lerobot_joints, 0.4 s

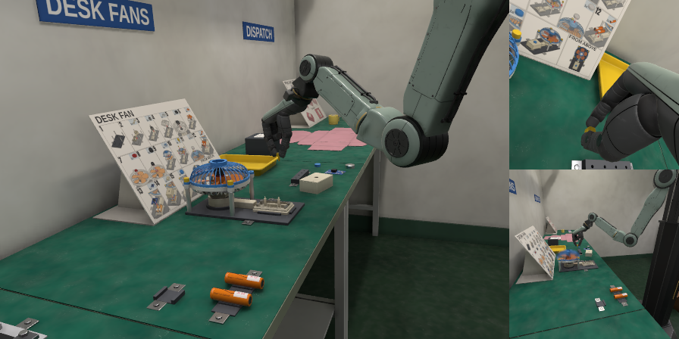R joints 39 15 106 9 -84 -13, 558 -316 912, 2 -1 -100, 92 -40 2, 0, tips 19 42 148, 22 68 150, 8 54 76, -13 51 67. Torso joints 664. Base. Camera 180 750 1156, 38 -89 -25, -92 -38 -6
{"j1.pos": 38.6, "j2.pos": 14.7, "j3.pos": 106.5, "j4.pos": 9.1, "j5.pos": -83.8, "j6.pos": -13.1, "grip.pos": 0, "thumb_x.pos": 18.8, "thumb_y.pos": 42.3, "thumb_z.pos": 148.2, "index_x.pos": 21.7, "index_y.pos": 68.0, "index_z.pos": 150.0, "middle_x.pos": 8.3, "middle_y.pos": 53.9, "middle_z.pos": 76.1, "ring_x.pos": -13.5, "ring_y.pos": 51.4, "ring_z.pos": 67.5, "t1.pos": 664.2, "forward.pos": 0.0, "left.pos": 0.0, "turn_left.pos": 0.0}

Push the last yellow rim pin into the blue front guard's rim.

{"j1.pos": 21.7, "j2.pos": 11.6, "j3.pos": 115.2, "j4.pos": -10.7, "j5.pos": -88.9, "j6.pos": 13.6, "grip.pos": 0, "thumb_x.pos": 23.0, "thumb_y.pos": 64.2, "thumb_z.pos": 140.3, "index_x.pos": 25.4, "index_y.pos": 47.5, "index_z.pos": 141.5, "middle_x.pos": 8.3, "middle_y.pos": 54.0, "middle_z.pos": 76.5, "ring_x.pos": -13.5, "ring_y.pos": 51.5, "ring_z.pos": 68.0, "t1.pos": 664.2, "forward.pos": 0.0, "left.pos": 0.0, "turn_left.pos": 0.0}
